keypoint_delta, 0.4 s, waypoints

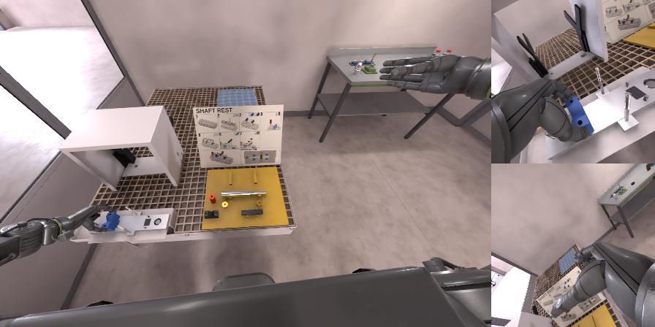R 302 145 362, -89 21 40, 44 24 87, 81, tips 13 -10 103, 18 89 104, 3 90 105, -11 90 102, -24 88 86. L -506 605 206, 30 95 3, 7 1 -100, 51, tips 13 -8 104, 20 -71 105, 5 -71 105, -9 -35 47, -19 -36 43. Base. Camera 1599, 0 79 62, 100 0 0

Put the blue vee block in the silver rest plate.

R500500500500500500500500500 L501507500498500515500500485t502478496i499511499m500511498r500500500l500500500
